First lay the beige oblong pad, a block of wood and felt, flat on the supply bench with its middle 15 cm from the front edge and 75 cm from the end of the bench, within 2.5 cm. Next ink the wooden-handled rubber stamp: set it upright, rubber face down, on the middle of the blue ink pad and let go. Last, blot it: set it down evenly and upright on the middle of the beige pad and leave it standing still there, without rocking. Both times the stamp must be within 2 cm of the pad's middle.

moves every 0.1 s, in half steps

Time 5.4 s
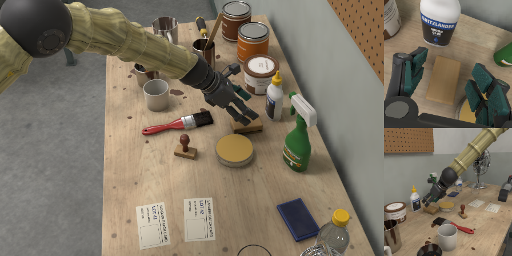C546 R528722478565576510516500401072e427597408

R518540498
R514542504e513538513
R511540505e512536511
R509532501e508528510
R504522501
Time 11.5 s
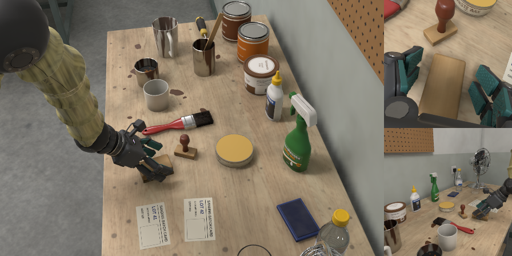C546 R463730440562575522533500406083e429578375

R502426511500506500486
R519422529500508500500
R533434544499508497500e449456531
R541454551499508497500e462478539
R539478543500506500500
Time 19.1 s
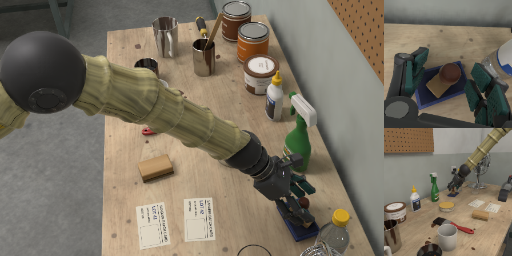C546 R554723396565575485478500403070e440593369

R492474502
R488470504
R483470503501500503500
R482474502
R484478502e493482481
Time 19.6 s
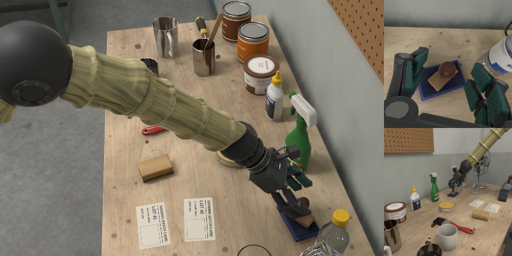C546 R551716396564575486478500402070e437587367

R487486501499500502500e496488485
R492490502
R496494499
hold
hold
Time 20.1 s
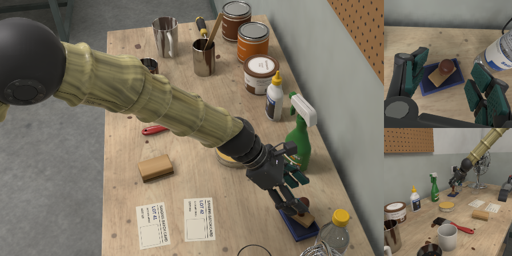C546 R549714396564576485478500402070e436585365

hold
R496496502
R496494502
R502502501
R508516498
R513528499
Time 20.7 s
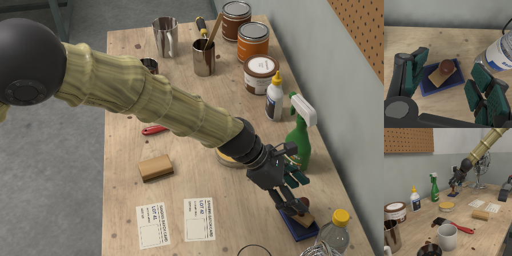C546 R549715396564576485478500402070e437586366

R516532498
R516526498
R511520498
R506512499
R503508499
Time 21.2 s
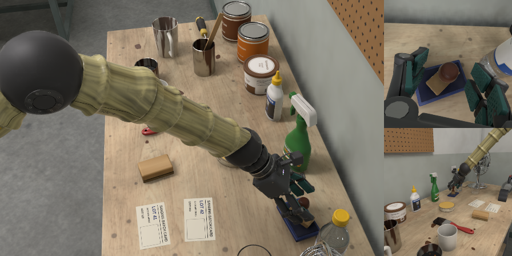C546 R553722396563576485478500403070e440592368

R502502501
hold
hold
R497498501500500500460
R497498501500500500460
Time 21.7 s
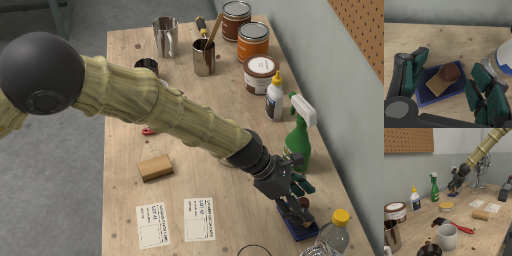C546 R554723396563576485478500402069e440593368

R500498500500500500460
R500498500500500500460
R497498501500500500470
hold
hold
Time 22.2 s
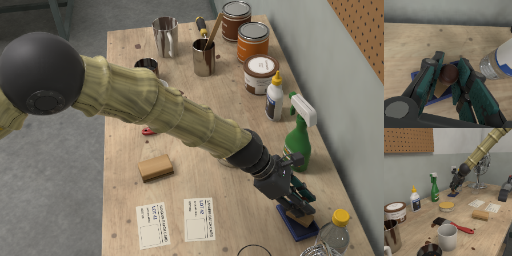C546 R554723396563576485478500402024e440593368

R500494500
R500488500e501496488
R499482502e498492484
R497476501
R497472501
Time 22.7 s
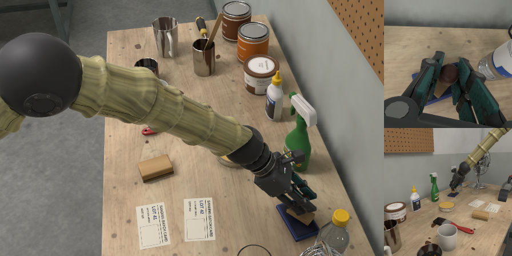C546 R554720396563576485478500402024e440591366

R497470501
R497472501
R498478499
R500482500
R499488502
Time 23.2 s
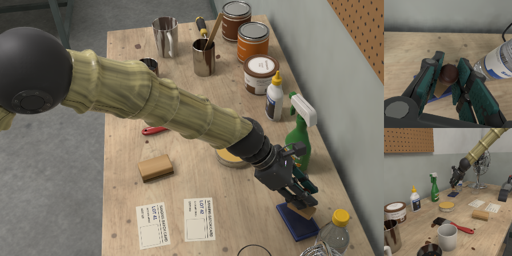C546 R554714396563576485478500402024e438587363

R499492502
hold
hold
hold
R488494504500498500500
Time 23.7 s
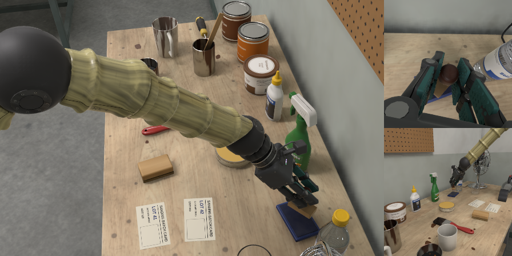C546 R554713396563576485478500402024e438587363

R476488511500496500500
R459480518500492500500e479468498
R443476525500486500500e472458498
R425478534500478500500e463448502
R410482541500472500500e461448498
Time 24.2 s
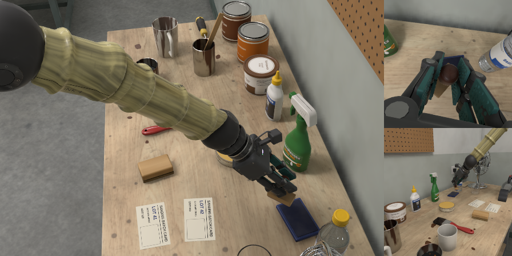C546 R539708403565576495492500400024e431577364

R404488544500468500500e466454480
R404492544499466502500e477466456
R406498544499464502500
R410500541500462500500
R409500543500462500500
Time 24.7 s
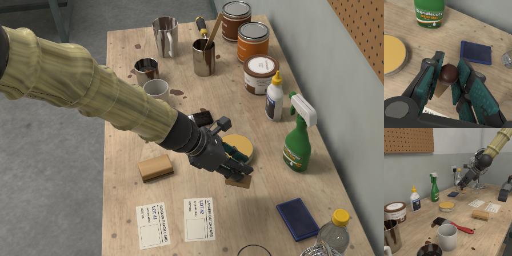C546 R514707414564575516525499403024e425569352

R412500542502462501500
R409500543501462503500
R406500544499462502500
R403500546500462500500
R401500547502464501500
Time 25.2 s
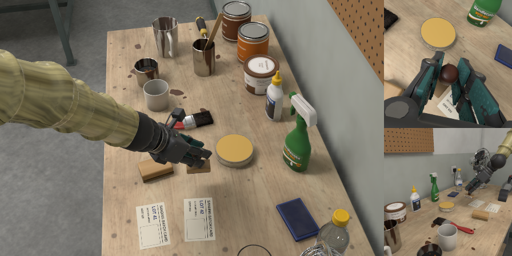C546 R488707426554576536556499417024e425569338

R399502548502468501500
R397506547500472500500
R401518547500480500500
R413532541500490500500
R441544528
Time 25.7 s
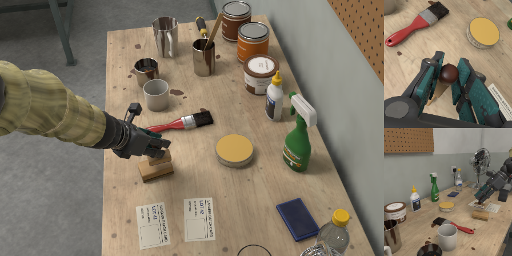C546 R463712438547576545570499429024e428573336

R470548516
R489540505
R497526501
hold
hold
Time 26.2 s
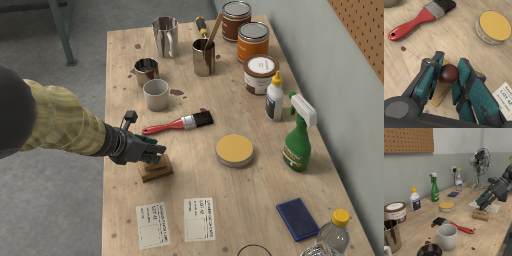C546 R461718439547575546570500429024e434581337

hold
R500508500499500502540
R500510500499500502540
R500508500499500502540
R499500502500500500530
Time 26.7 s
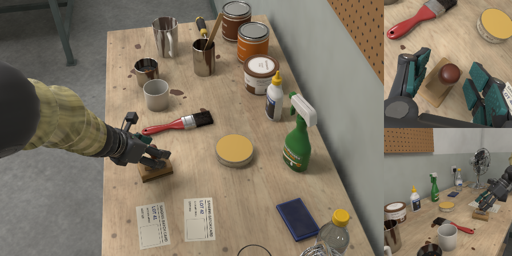C546 R461720439547576545570500429069e435581338

hold
hold
R500496500
R498490499
R497478498e488484489
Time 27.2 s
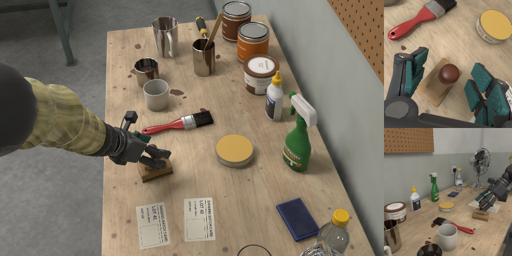C546 R461718439547576546570500429070e434580338

R492460494
R488446489
R482434483
R477430477
R473438475
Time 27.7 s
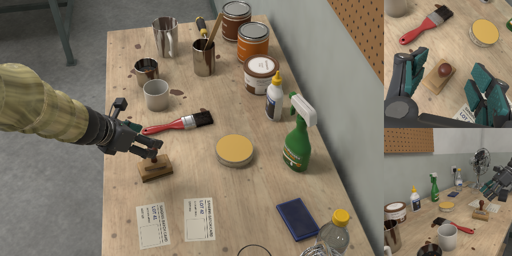C546 R456702434547576546570500429070e423567332

R475450476
R482468483
R489480491
R493490496
hold
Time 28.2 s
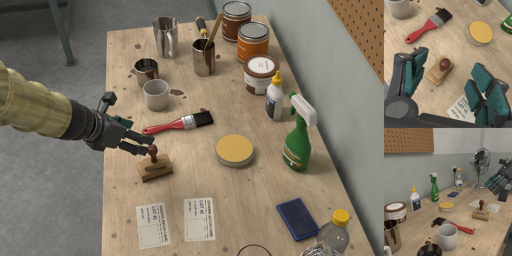C546 R453696431547576546570500429070e414559328

hold
hold
hold
hold
hold
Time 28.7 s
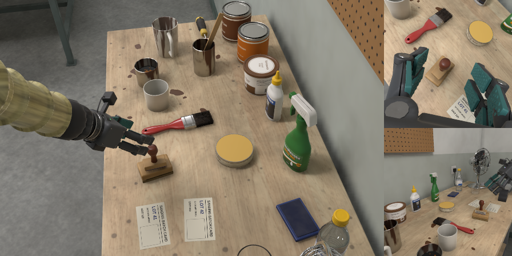C546 R453696431547576546570500429070e414559328

hold
hold
hold
hold
hold
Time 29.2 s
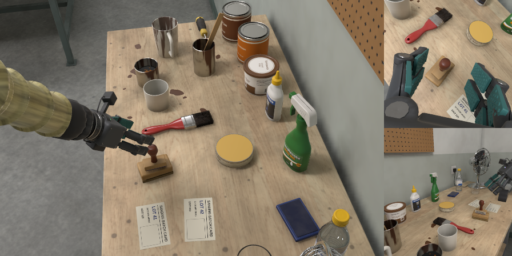C546 R453696431547576546570500429070e414559329

done
